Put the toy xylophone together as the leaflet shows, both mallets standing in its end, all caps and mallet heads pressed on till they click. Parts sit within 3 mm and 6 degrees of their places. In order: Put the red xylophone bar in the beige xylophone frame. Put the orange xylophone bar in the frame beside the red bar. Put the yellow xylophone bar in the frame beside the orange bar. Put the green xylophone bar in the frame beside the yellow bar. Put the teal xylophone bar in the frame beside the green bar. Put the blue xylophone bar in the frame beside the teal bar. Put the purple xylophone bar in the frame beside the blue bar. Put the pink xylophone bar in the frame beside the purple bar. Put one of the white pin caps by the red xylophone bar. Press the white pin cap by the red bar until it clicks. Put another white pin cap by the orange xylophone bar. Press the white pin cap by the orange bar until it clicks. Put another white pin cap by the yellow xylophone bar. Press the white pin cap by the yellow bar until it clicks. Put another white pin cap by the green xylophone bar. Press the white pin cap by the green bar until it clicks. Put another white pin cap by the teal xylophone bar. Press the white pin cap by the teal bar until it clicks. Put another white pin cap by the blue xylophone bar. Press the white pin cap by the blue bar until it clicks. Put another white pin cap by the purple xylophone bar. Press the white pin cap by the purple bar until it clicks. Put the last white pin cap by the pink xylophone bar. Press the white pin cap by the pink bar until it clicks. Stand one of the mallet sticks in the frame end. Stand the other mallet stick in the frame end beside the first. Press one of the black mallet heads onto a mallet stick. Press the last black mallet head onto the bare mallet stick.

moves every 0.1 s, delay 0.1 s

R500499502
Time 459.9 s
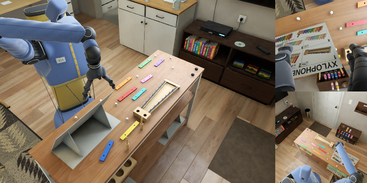C544 R447716476500600501582499557152t500408677i515590678m485590678e336614476

R500498502
R500495501e501498499
R501492501e502494499
R501489502e502491498
R500486502e501489498
R500483502e501486498
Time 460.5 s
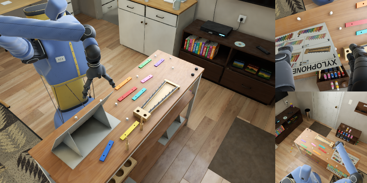C544 R447713476500600501582499557152t500408677i515590678m485590678e336611476

R500480502e501483498
R500477502e501481499
R500475501e501480500
R501473501e501479501
R501476502e501480500
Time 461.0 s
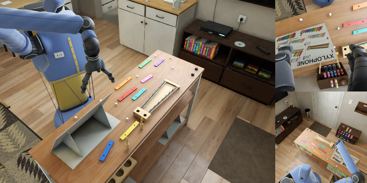C544 R447702476500600501582499558152t500408677i515590678m485590678e336601476

R500478502e501481499
R500479501e501482498
R500479501e501481498
R500479502e501481498
R500478502e501481499
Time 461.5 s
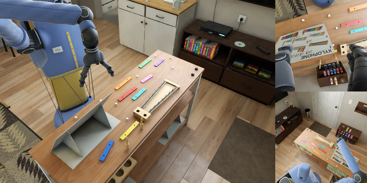C544 R447690476500600501582499558152t500408677i515590678m485590678e336589477

R501478502e501482499
R501480502e502482498
R500479502e501481498
R500479501e501481498
R500477502e501481499
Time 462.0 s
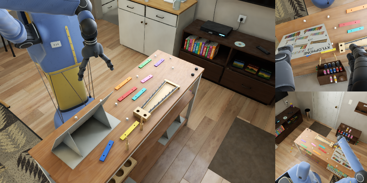C544 R447679476500600501582499558152t500408677i515590678m485590678e336578477

R500478502e501481499
R500479502e501481498
R501478502e502481498
R501478502e502481499
R500479502e501481499
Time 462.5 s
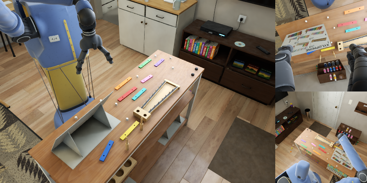C544 R447668476500600501582499558152t500408677i515590678m485590678e336567477

R500479502e501482498
R500479501e501482498
R500478501e501481499
R500478502e501481499
R501479503e502482498
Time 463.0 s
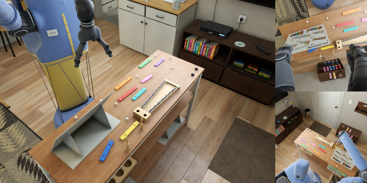C544 R447656476500600501582499558152t500408677i515590678m485590678e336556477

R501479502e502482498
R500479502e501481498
R500478502e501481498
R500478502e501481499
R500478502e501481499
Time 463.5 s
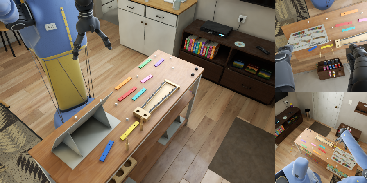C544 R447645476500600501582499558152t500408677i515590678m485590678e336544477

R501479502e502481498
R501478502e502481498
R500478502e501481499
R500478502e501481499
R500479502e501482498
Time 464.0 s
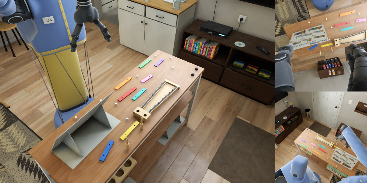C544 R447634476500600501582499558152t500408677i515590678m485590678e336533477

R500479502e502482498
R500479502e502482498
R501479502e502482498
R501480502e502482498
R500483502e502483497
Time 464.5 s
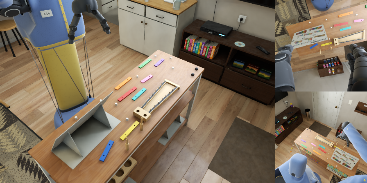C544 R447623476500600501582499558152t500408677i515590678m485590678e336522477

R500486502e501486497
R500489502e501491497
R500493502e501495498
R501496502
hold
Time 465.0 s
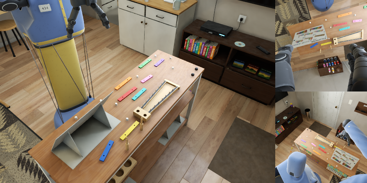C544 R447616476500600501582499557152t500408677i515590678m485590678e336514476

hold
hold
hold
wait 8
B501502500
B507511500
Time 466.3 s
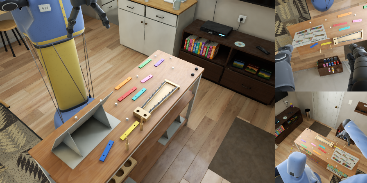C544 R447616476500600501582499558152t500408677i515590678m485590678e336514476

B516523500
B523534500
B526541500
B527543500
B525538500
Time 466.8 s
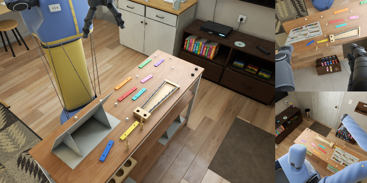C544 R468617477500600501582500558152t500408677i515590678m485590678e355514477

B519529500
R490496501 B510516500
B503506503
B501503512
B500506523
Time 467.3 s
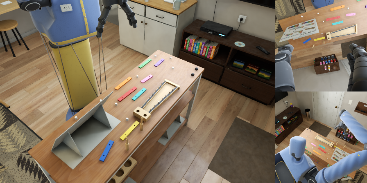C544 R480616478500600501581499558152t500408677i515590678m485590678e367514477

B500509533
B501512543
B501515553
B500518561
B500519567
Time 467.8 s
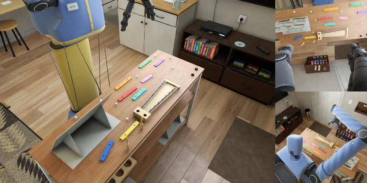C544 R508617500500600501571500570152t500408677i515590678m485590678e394514481

B500520573
B500521576
B500522578
B500522577
B500522575
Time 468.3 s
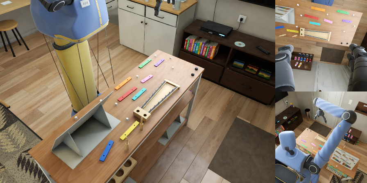C544 R544616547500600501549499587152t500408677i515590678m485590678e439514497

B500521571
B501519566
B501517560
B500514551
B500512542
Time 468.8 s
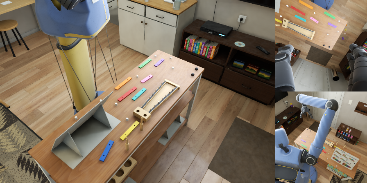C544 R564616597499600501525500597152t500408677i515590678m485590678e477514523

B500509531
B500506520
B500502509
hold
hold
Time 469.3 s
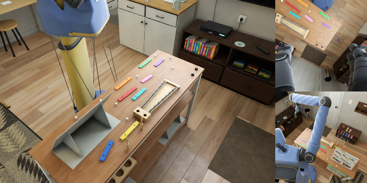C544 R568616615500600500517500599152t500408677i515590678m485590678e489514536

hold
hold
hold
R494506498499498500500t500507500i500493500m500493500
R489514492499497500500t500512500i500488500m500488500
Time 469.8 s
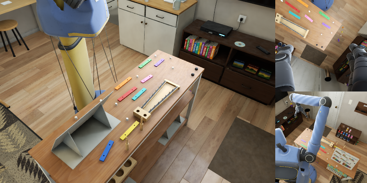C544 R568617615500600501517500599152t500408677i515590678m485590678e490514536

R485521487500496499500t500511500i500489500m500489500
R483525485500495500500t500509499i500490499m500490499
R482528485500494500500t500507500i500489500m500489500e499511479
R481529485500494500500t500506500i500489500m500489500
R480530486500493500500t500506500i500488500m500488500
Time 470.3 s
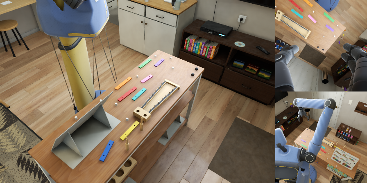C544 R560630606500600500507500600123t500425677i515571678m485571678e489519526

R479531484500493500500t500507500i500489500m500489500
R480531483500494500500t500507500i500489500m500489500e498514477
R480530483500494500500t500508500i500488500m500488500
R480530484500494500500t500509500i500488500m500488500
R480530484500493500500t500509499i500488495m500488495
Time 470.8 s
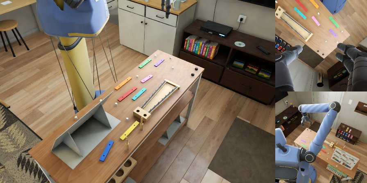C544 R549648596500600500495500600095t500436677i515553678m485553678e487526513

R480530483499493501500t500509500i500488489m500488489e498516480
R480530484499494501500t500509500i500487483m500487483e498515482
R480530484500494500500t500510499i500489487m500489487e497516480
R480530484500494500500t500511492i500490493m500490493e497518479
R479530483500493500500t500512487i500496498m500496498e497519479
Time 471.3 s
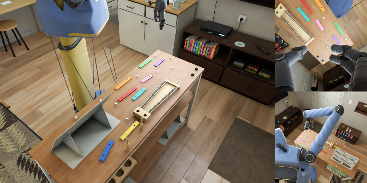C544 R539665586500600500483500598059t500451676i515533661m485533661e486534503

R480531483500493500500t500512484i500495499m500495499e497520480
R480530484500494500500t500511489e498520480
R479531484500494500500t500509495i500497500m500497500e500531475
R480530484500493500500t500507499e499539470
R480531483499493500500t500496504i500498500m500498500e497535472
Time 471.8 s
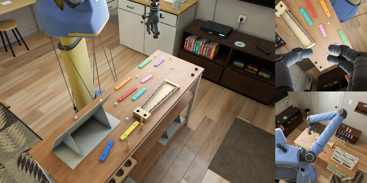C544 R528683577500600500470500595035t500469659i515527660m485527660e485545492

R480530483499494500500t500502499i500494498m500494498e496534475
R480529484500494500500t500503499i500499500m500499500e494541473
R480530484500494500500i500501500m500501500e491538473
R480531483499494500500i500503501m500503501e491532477
R480530484499493500500e490528480
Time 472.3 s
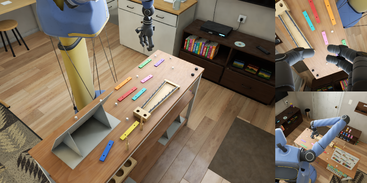C544 R518700566500600500459500591030t500472659i515525660m485525660e483565478

R480530484500493500500e486535477
R480530483500494500500e482544473
R479531483499494500500
R480530483499494499500
R480530484500493499500e476536478
